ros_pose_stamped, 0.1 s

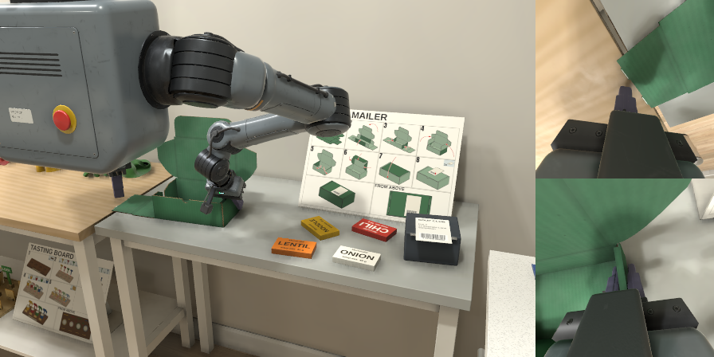R 467 -75 31, 63 3 -78, 4 -100 0, 14. L 429 304 28, -1 1 -100, -68 -73 0, 0. Base. Camera -689 -658 616, 86 36 -37, 37 -93 -3
right_pose: {position: {x: 0.4675, y: -0.0750, z: 0.0311}, orientation: {x: -0.943, y: -0.017, z: -0.332, w: 0.008}}
right_gripper: {position: 0.0142}
left_pose: {position: {x: 0.4291, y: 0.3044, z: 0.0275}, orientation: {x: -0.930, y: 0.368, z: 0.004, w: 0.002}}
left_gripper: {position: 0.0000}
base: {forward: 0.0000, left: 0.0000, turn_left: 0.000}

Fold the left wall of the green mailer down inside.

right_pose: {position: {x: 0.4659, y: -0.0750, z: 0.0267}, orientation: {x: -0.940, y: -0.020, z: -0.341, w: 0.009}}
right_gripper: {position: 0.0130}
left_pose: {position: {x: 0.4293, y: 0.3057, z: 0.0262}, orientation: {x: -0.930, y: 0.367, z: 0.002, w: 0.002}}
base: {forward: 0.0001, left: 0.0001, turn_left: 0.000}
